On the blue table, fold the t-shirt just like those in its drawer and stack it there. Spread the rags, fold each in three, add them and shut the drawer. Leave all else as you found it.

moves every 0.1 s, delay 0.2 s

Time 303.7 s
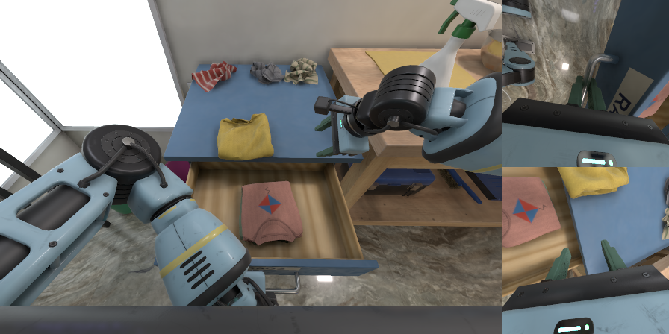C551 R551591342478586546500453588058e629552276 L508640267500594535501465594012e458560299 E500552

hold
hold
L500500499
L500500499500500500520
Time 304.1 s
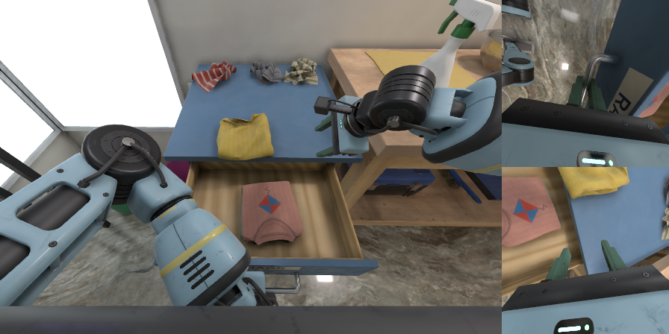C551 R551591342478586546500453588058e629552277 L508640268500594535501465594011e457560299 E500552

hold
hold
hold
hold
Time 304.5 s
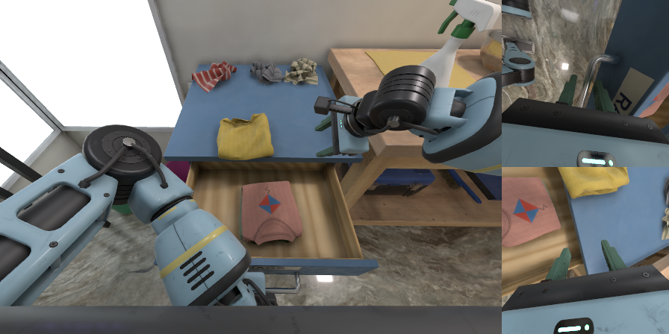C551 R551591342478586546501453588058e629552277 L508640267501594535501465594031e457560299 E500552

hold
L500499500
L500493499
L501486497
L501479495
L501474494499500500500
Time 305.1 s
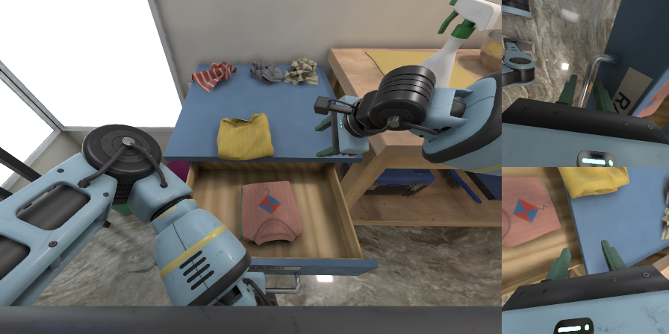C551 R551591342478586546501453588058e629552277 L508639267500594535501465594031e457560299 E500552

L501473496
L500473498
L499474498e501482502
L499474500500500501503
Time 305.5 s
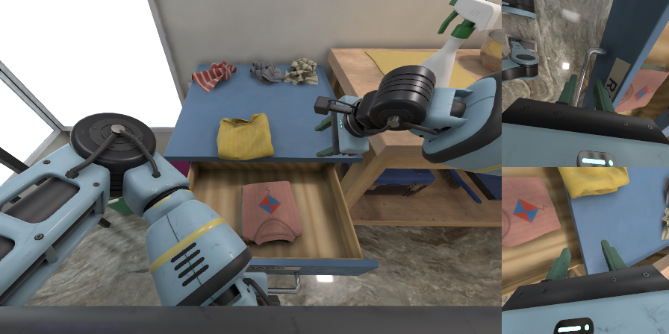C551 R551591342478586546500453588058e629552277 L508629265501594534501466594031e457555300 E500552

L498474503501500501500
R498501500501500500500 L496473508502499500507
R495502500502500500500 L492473523503499500500
R492502500502500500504 L487474537504500500506
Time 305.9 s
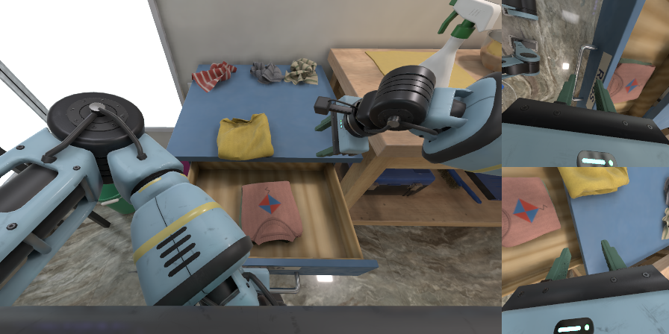C551 R551591342478586546501453588058e629552277 L507616266500594535501465594041e456545301 E500552

R489502500503500500500 L485481545505501499500
R487504500503500500505 L485489546505502497508
R486506500504500500500 L486495546507503495500e452488496
R484506501505500500504 L486498547508504493507e453493492
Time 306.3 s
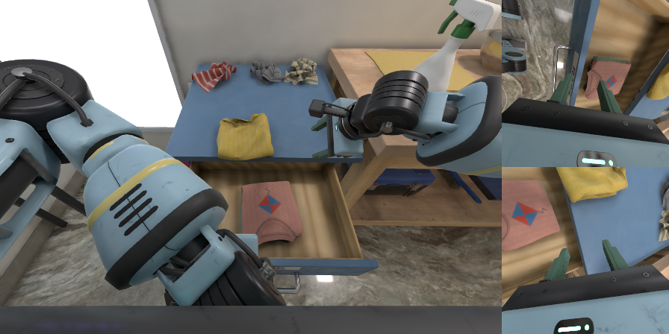C551 R548592342478584549501450587062e627553278 L503607279501592540501460592047e443538302 E500552

R482507502505500500500 L486499547508504493500e453497490
R480509502505500500504 L485499548508504493507e456500487
R480510503505500500500 L487499547508504492500e458500486
R480511504505500500504 L488499546508504492506
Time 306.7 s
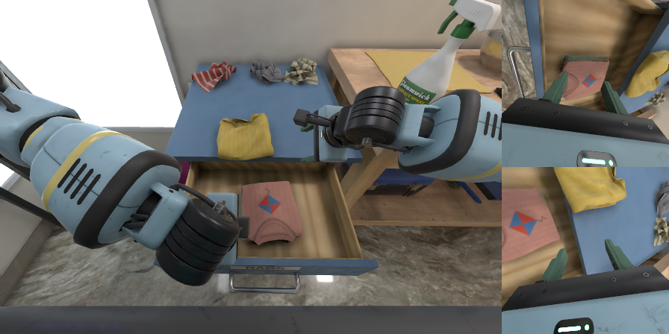C551 R540595342478581555501444583074e622557282 L496605301512586550502450586069e418535298 E500552

R481511504505500500500 L489499542508504493500
R482508505505500500500 L490498538507504494500
R484509505504500500500 L492500534505503496500
R485509506503500500500 L494501533504501498500e492501496
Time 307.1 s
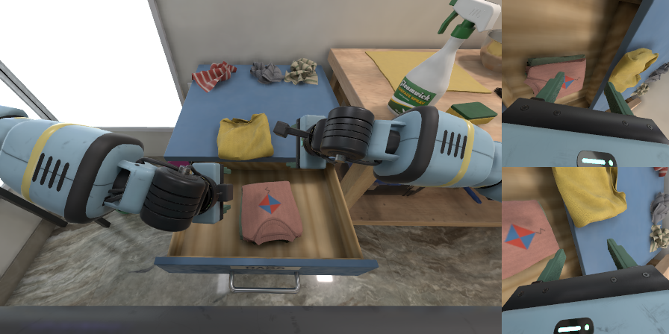C551 R532599344478576561501438578078e616562285 L491605320524578558501440580075e404537292 E500552

R485510506503500500500 L495503531504501499500e496502498
R486510507503500500500 L496504530504501499503e497502499
R486509507503500500500 L496505528504501499500e500505500
R486510508503500500500 L497506526504501499503e501506501
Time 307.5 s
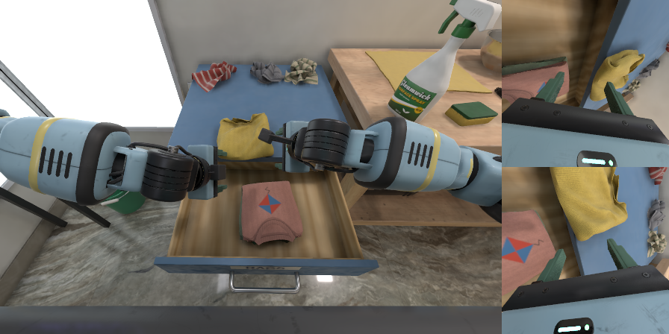C551 R525603347478573564500434575078e610565288 L488605334528573562501435576075e402537291 E500552

R486510509503500500500 L499506525504501498500
R487510508503500500500 L500507522503500498500
R490506507503500500500 L501505517503500499500
R494505505 L501504510
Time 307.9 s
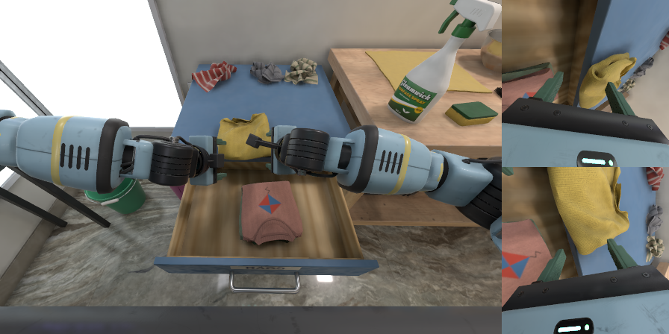C551 R519607350478571567500431572078e604568290 L488608346530569566501431572079e403540291 E500552

R497502503 L501502505
hold
R500500500
hold
